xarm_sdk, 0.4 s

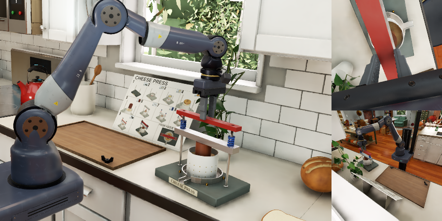R 492 -304 247, 0 0 -100, -99 15 0, 29. Base. Camera -503 -894 539, 77 59 -24, 62 -78 7
arm.set_servo_cartesian([492.2, -304.3, 246.7, 179.8, -0.3, -98.8])
arm.set_gripper_position(225)
base.move(0.0, 0.0, 0.0)

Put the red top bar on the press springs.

arm.set_servo_cartesian([492.5, -303.8, 240.4, 179.8, -0.3, -98.9])
arm.set_gripper_position(1)
base.move(0.0, 0.2, 0.0)
